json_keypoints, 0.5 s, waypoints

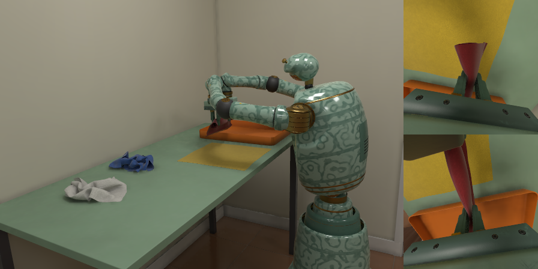R 596 -76 141, -1 -2 -100, 100 0 -1, 9. L 597 56 142, -1 0 -100, 100 0 -1, 19. Base. Camera -319 1675 548, 51 -82 -24, -85 -52 -5
{"right": {"points": [596.9, -73.6, 260.9, 581.2, -75.6, 141.1, 610.5, -75.5, 140.8]}, "left": {"points": [598.5, 56.2, 261.6, 616.8, 55.9, 141.4, 577.8, 55.8, 141.8]}, "base": [0.0, 0.0, 0.000]}

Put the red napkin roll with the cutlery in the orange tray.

{"right": {"points": [595.9, -74.6, 261.1, 581.8, -75.8, 141.1, 609.3, -75.9, 141.0]}, "left": {"points": [597.7, 54.9, 261.6, 614.5, 55.7, 141.4, 578.5, 55.6, 141.7]}, "base": [2.0, -36.7, 0.001]}
